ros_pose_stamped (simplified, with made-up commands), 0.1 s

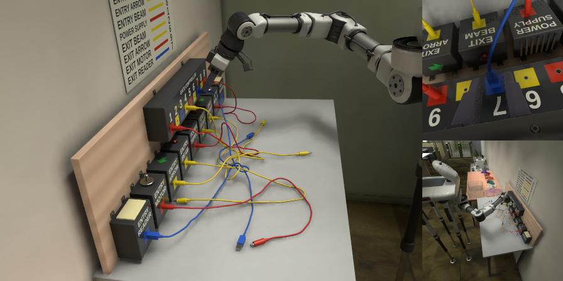R 830 -95 219, 54 0 -84, 0 100 0, 28. Base. Camera 516 1052 643, 24 -85 -47, -97 -23 -8
pose: {position: {x: 0.8301, y: -0.0950, z: 0.2192}, orientation: {x: -0.002, y: 0.960, z: -0.001, w: 0.281}}
gripper: {position: 0.0278}
base: {forward: 0.0000, left: 0.0000, turn_left: 0.000}

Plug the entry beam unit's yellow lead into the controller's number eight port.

pose: {position: {x: 0.7842, y: -0.0936, z: 0.2332}, orientation: {x: 0.003, y: 0.961, z: 0.001, w: 0.278}}
